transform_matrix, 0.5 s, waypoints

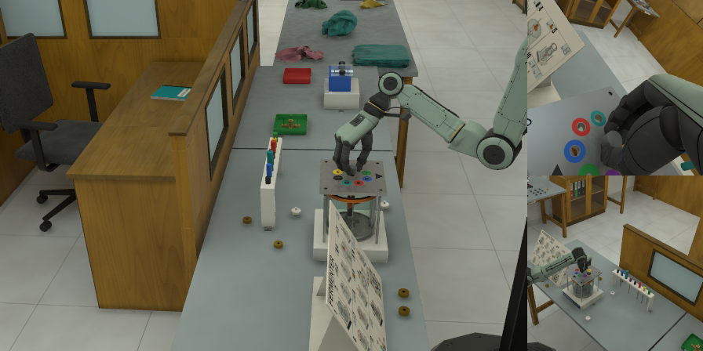R 456 -262 264, 3 1 -100, 99 13 3, 14, tips 20 39 148, 30 74 149, 8 71 149, -14 52 67. Base. Camera 1150 1223 1151, -24 -84 -49, -96 29 -3
matrix: -0.135 0.990 0.032 0.456 0.991 0.135 0.013 -0.262 0.008 0.033 -0.999 0.264; gripper: 0.014; thumb: 0.020 0.039 0.148; index: 0.030 0.074 0.149; middle: 0.008 0.071 0.149; ring: -0.014 0.052 0.067
base: 0.000 0.000 0.000

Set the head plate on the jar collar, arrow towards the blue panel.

matrix: -0.134 0.990 0.034 0.456 0.991 0.133 0.009 -0.262 0.004 0.035 -0.999 0.260; gripper: 0.000; thumb: 0.021 0.066 0.137; index: 0.028 0.061 0.144; middle: 0.007 0.057 0.142
base: -0.001 0.000 0.000
